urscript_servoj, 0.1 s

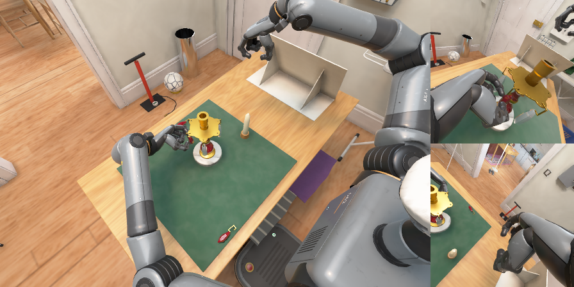R joints 109 89 -78 105 101 -81 32, 571 -274 341, -11 -4 -99, 98 16 -11, 16, tips 17 23 107, 26 69 109, 6 44 74, -13 40 66. L joints 59 43 -36 77 118 -76 19, 598 32 149, -65 -57 -50, -72 67 17, 3, tips 17 -32 108, 25 -59 109, 6 -44 75, -13 -40 66. Torso joints 582. Camera 240 243 762, 39 -37 -84, -72 -70 -3
servoj([1.8962, 1.5462, -1.3565, 1.8349, 1.7662, -1.4100, 0.5614]) # right
rq_move(212) # right
set_thumb([0.017, 0.023, 0.107]) # right
set_index([0.026, 0.069, 0.109]) # right
set_middle([0.006, 0.044, 0.074]) # right
set_ring([-0.013, 0.040, 0.066]) # right
servoj([1.0363, 0.7437, -0.6335, 1.3356, 2.0555, -1.3274, 0.3244]) # left
rq_move(246) # left
set_thumb([0.017, -0.032, 0.108]) # left
set_index([0.025, -0.059, 0.109]) # left
set_middle([0.006, -0.044, 0.075]) # left
set_ring([-0.013, -0.040, 0.066]) # left
set_torso([0.582])

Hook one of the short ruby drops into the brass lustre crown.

set_thumb([0.017, 0.024, 0.107]) # right
set_index([0.026, 0.069, 0.108]) # right
set_middle([0.006, 0.044, 0.075]) # right
set_ring([-0.013, 0.041, 0.066]) # right
servoj([1.0360, 0.7446, -0.6336, 1.3365, 2.0549, -1.3264, 0.3249]) # left
rq_move(242) # left
set_thumb([0.017, -0.031, 0.108]) # left
set_index([0.025, -0.058, 0.109]) # left
